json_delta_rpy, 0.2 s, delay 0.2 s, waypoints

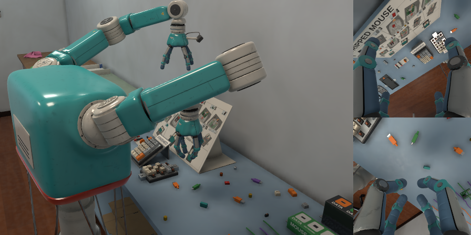R 332 -189 190, 1 -1 -100, -10 -99 1, 29, tips 0 -21 123, 21 0 123, 0 21 123, -21 0 123. L 513 127 406, 0 0 -100, 0 -100 0, 126, tips 0 73 123, 73 0 123, 0 -73 123, -73 0 123. Base. Camera -276 -956 702, 55 75 -37, 81 -59 1

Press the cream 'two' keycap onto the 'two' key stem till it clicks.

{"right": {"position": {"x": 0.1, "y": 0.6, "z": -0.2}, "rotation": {"roll": 0.0, "pitch": 0.0, "yaw": 0.4}, "thumb": {"thumb_x": 0.0, "thumb_y": 0.6, "thumb_z": 0.0}, "index": {"index_x": -0.7, "index_y": 0.0, "index_z": -0.1}}, "left": {"position": {"x": 0.1, "y": 0.8, "z": -0.5}, "rotation": {"roll": -0.1, "pitch": -0.1, "yaw": 0.0}}, "base": {"forward": 4.3, "left": -3.2, "turn_left": 4.0}}
